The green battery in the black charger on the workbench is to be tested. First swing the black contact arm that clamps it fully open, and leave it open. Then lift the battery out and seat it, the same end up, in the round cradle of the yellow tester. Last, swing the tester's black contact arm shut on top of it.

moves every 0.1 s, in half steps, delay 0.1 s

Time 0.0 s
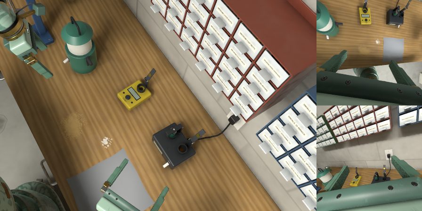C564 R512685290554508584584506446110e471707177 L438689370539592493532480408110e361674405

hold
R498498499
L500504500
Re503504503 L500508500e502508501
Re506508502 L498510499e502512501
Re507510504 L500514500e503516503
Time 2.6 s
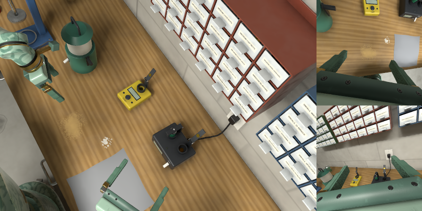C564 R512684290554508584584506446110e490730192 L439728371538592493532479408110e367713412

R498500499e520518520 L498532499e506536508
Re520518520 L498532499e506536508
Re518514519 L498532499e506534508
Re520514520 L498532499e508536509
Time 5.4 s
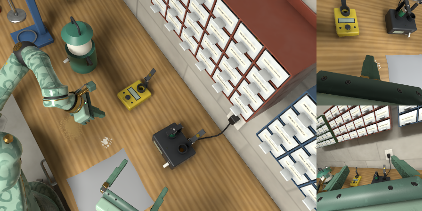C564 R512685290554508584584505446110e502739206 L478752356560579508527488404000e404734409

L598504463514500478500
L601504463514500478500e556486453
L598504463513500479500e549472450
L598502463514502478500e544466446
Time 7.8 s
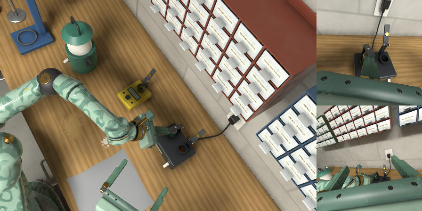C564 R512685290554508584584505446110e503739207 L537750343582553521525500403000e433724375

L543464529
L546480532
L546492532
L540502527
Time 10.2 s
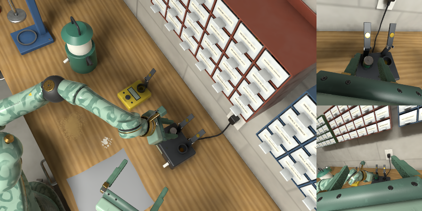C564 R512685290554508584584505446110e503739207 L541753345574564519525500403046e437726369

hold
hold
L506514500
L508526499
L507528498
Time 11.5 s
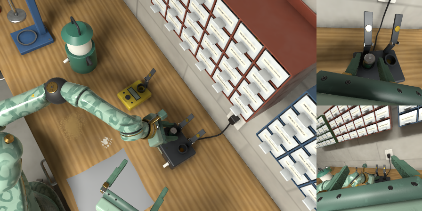C564 R512685290554508584584505446110e503739207 L542760345574564519525500403028e438730370

hold
L500494500
L500478500
L496460502
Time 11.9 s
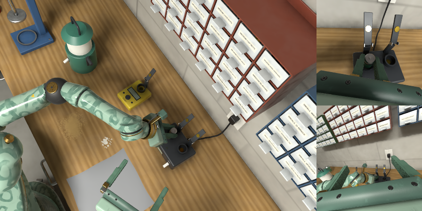C564 R512685290554508584584505446110e503739207 L542759345574564519525500403024e438729369

L480450517500498500500
L463452540500494500500
L444472565500488500500
L429494582500486500500
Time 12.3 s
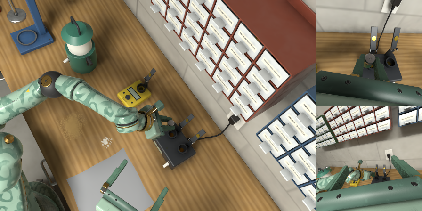C564 R512685290554508584584506446110e503739207 L537750351574564521528500404024e434724372

L424508588499486502500
L423512589499484502500
L421516588499484502500
L421522588502484501500
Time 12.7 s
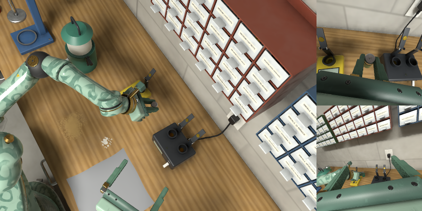C564 R512685290554508584584506446110e503739207 L521751370571564529538499408024e422721390

L424528585502484501500
L428534580499484502500
L441532565499488502500
L457526550502490501500
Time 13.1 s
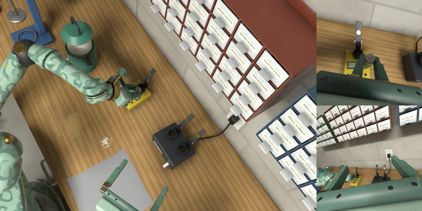C564 R512685290554508584584505446110e503739207 L506758387568564536548499412024e408723403

L476516527502494501500
hold
hold
hold
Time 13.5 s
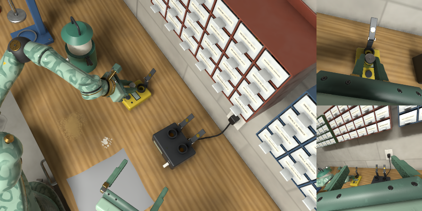C564 R512685290554508584584505446110e503739207 L502761393566565539551500414024e403725407

L513498509
L530498518e518504492
L537500521e520500489
L535500520e523504488
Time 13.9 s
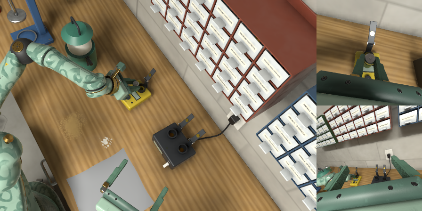C564 R512685290554508584584505446110e503739206 L507761395566565539551500414024e405726406

L527502515
L515502510
L505500504
hold
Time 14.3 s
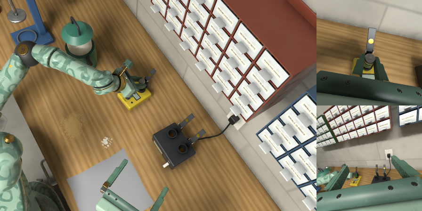C564 R512685290554508584584505446110e503739206 L512761398566565539551500414024e408727404

hold
L500502500
L501508498
L500514497
L498516499
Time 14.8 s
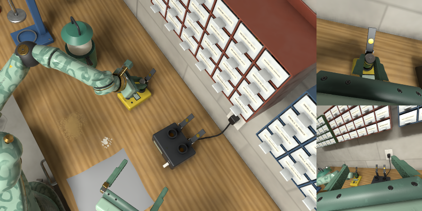C564 R512685290554508584584505446110e503739206 L512762398566564539551500414024e409727404

L497516500
L498514499
L498508499
hold
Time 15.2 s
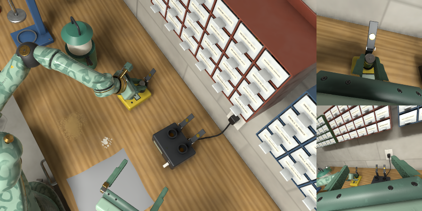C564 R512685290554508584584505446110e503739206 L512766398566564539551500414024e409729405

hold
hold
L498500499499500502516
hold
L500500500500500500500
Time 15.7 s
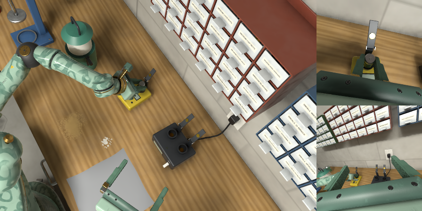C564 R512685290554508584584505446110e503739206 L512766398566565539551500414035e409730405

hold
L497486497
L493462496497498503500
L497438500496498507460
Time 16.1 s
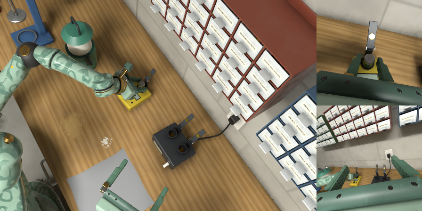C564 R512685290554508584584505446110e503739206 L512765398566565538551500414040e409729405

L509424508492500512500
L523422520491500513500
L535428530491500516500
L541446535491500516500
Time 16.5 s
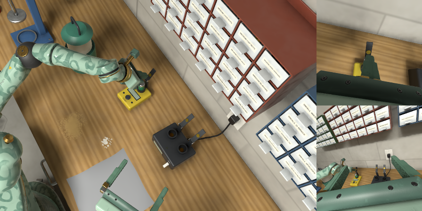C564 R512685290554508584584505446110e503739206 L515749401559573535551500414000e412722399

L541472535491500513500
L537500534492498512500
L532522527495498509500
L524538521
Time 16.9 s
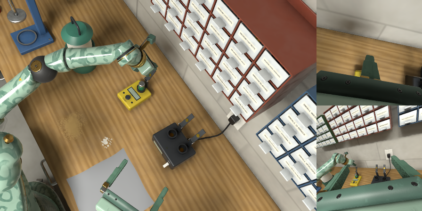C564 R512685290554508584584505446110e503739206 L524745408551581530551499414000e426721385

L520546520
L513538516502500501500
L503514503499500502500
L491492492496500505500
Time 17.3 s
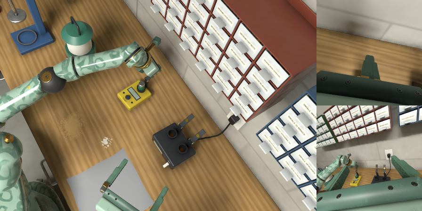C564 R512685290554508584584505446110e503739206 L528753411550582529551500414000e433727378

L479478485495500509500
L473472476496500507500
L465472470
L457478468501500498500
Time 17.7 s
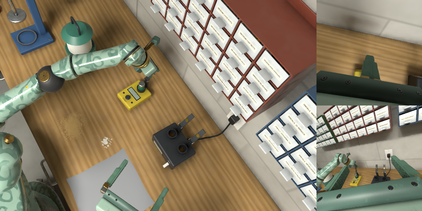C564 R512685290554508584584506446110e503739206 L524749407546585527551500414000e432724378

L453486462505500491500
L456502462508500488500
L458516463506500487500
L465528470507500485500
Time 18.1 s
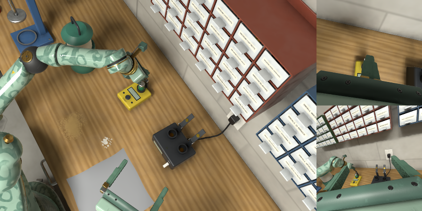C564 R512685290554508584584505446110e503739206 L514748400551580531552500414000e418719393

L473532476511500481500
L480534483511500481500
L486530488509502484500
L492524493505502491500
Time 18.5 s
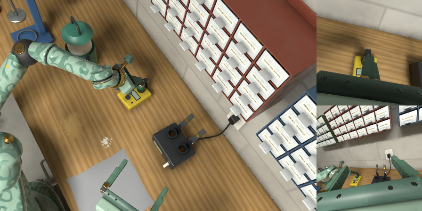C564 R512685290554508584584505446110e503739206 L509755395561570537552500414000e408721401

L497514497503500497500
L498506499
hold
L498500499
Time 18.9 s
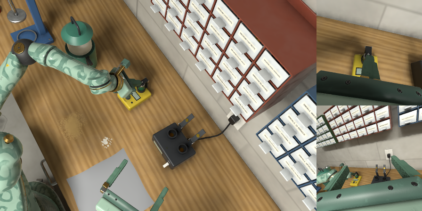C564 R512685290554508584584505446110e503739206 L508758395563567538551500414000e407724403

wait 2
L494488498500502500500
L487472494501504498540
L469450487501510498540
L453438478501514496540
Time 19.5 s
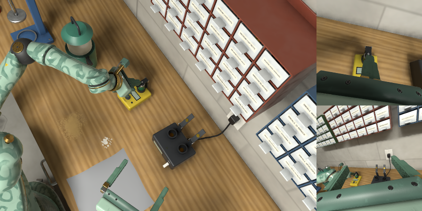C564 R512685290554508584584505446110e503739206 L507755394564567537550500414006e406722404

L443434474501516496540
L443438474501518498540
L453452478501516498534
L465466483501512498500
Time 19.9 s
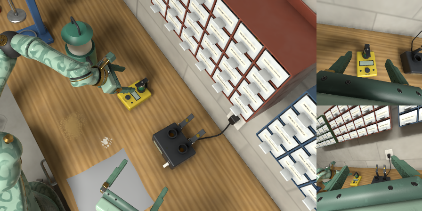C564 R512685290554508584584505446110e503739206 L496742390570565530540500408086e395718407

L481482491
hold
hold
hold
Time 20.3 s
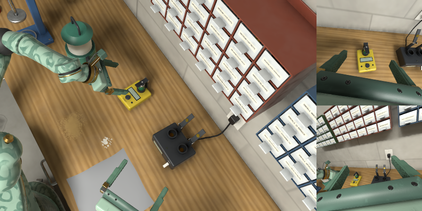C564 R512685290554508584584505446110e503739206 L491737388572564527535500406110e390717408

hold
hold
hold
hold
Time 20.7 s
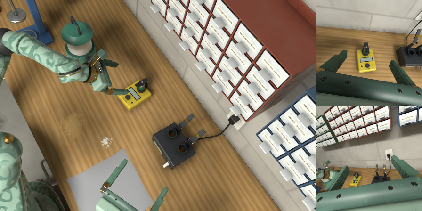C564 R512685290554508584584505446110e503739206 L491738388572565527535500406110e390717408

hold
hold
hold
hold
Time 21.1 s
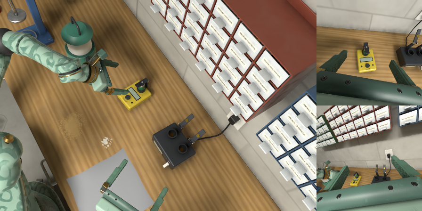C564 R512685290554508584584505446110e503739206 L491738388572565527535500406110e390717408

done
